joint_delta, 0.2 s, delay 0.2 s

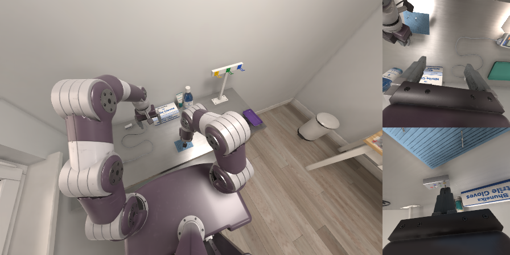R joints -15 29 81 61 37 -35 -8, 487 -155 44, 65 -19 -74, 28 96 0, 0. L joints -18 32 8 97 0 43 18, 463 57 253, 0 0 -100, 0 100 0, 94. Torso joints 816. Camera 8 -23 857, 50 -18 -85, -33 -94 0

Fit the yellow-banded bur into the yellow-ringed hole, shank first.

R500505500496499499501499
